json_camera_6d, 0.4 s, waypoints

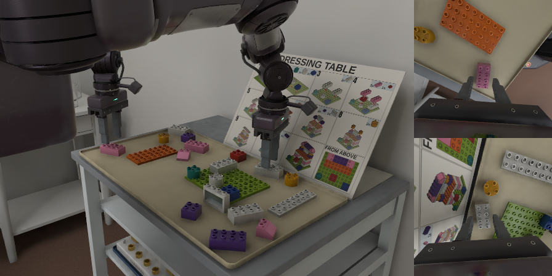R 152 51 933, 0 93 36, -48 31 -82, 42. L -263 -6 1054, -1 94 35, -43 32 -85, 42. Base. Camera 422, 0 -94 -35
{"right": {"position": [0.152, 0.051, 0.933], "rotation": [0.876, 0.174, -0.449, -0.482, 0.311, -0.819], "gripper": 0.042}, "left": {"position": [-0.263, -0.006, 1.054], "rotation": [0.904, 0.156, -0.398, -0.427, 0.318, -0.847], "gripper": 0.042}, "base": [0.000, 0.000, 0.000]}

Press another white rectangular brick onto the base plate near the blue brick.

{"right": {"position": [0.152, 0.069, 0.940], "rotation": [0.877, 0.174, -0.448, -0.481, 0.311, -0.820], "gripper": 0.042}, "left": {"position": [-0.263, -0.006, 1.054], "rotation": [0.904, 0.156, -0.398, -0.427, 0.317, -0.847], "gripper": 0.042}, "base": [0.000, 0.000, 0.000]}
